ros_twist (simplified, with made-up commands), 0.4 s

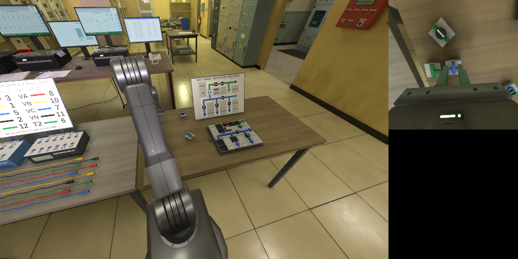R 662 21 867, 0 -1 -100, -9 -100 1, 23. Base. Head -16 43. Camera -88 -23 1469, 70 -20 -69, -28 -96 0

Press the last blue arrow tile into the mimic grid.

twist: {linear: {x: -0.006, y: 0.000, z: -0.052}, angular: {x: 0.00, y: 0.00, z: -0.01}}
gripper: {position: 0.023}
cmd_vel: {linear: {x: 0.000, y: 0.000}, angular: {z: 0.000}}
head: {pan: 0.00, tilt: 0.00}
